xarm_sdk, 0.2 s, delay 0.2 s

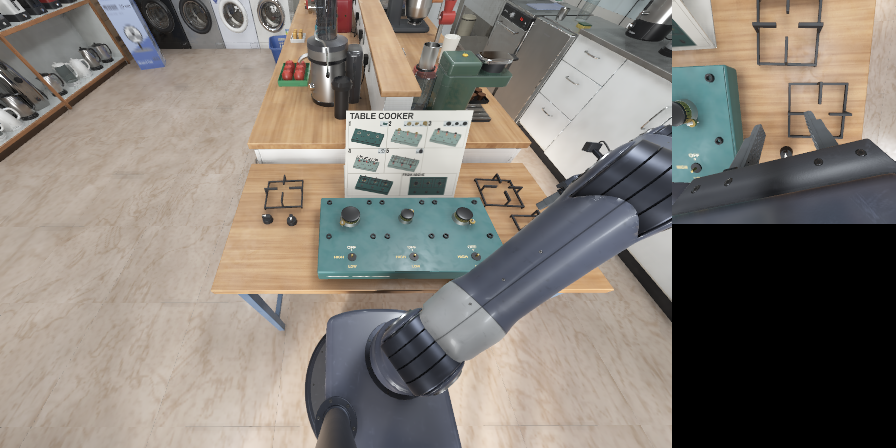R 437 -478 157, 20 6 -98, 25 -97 0, 59. Base. Head 0 55. Camera 13 150 656, 57 0 -82, 0 -100 0
arm.set_servo_cartesian([436.8, -477.6, 157.1, -179.7, -12.1, 14.7])
arm.set_gripper_position(453)
base.move(0.0, 0.0, 0.0)
head.move(-0.1, 54.9)

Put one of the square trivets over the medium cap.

arm.set_servo_cartesian([436.4, -477.0, 157.6, -179.8, -12.1, 14.7])
base.move(-1.3, -44.6, 0.0)
head.move(0.0, 54.8)
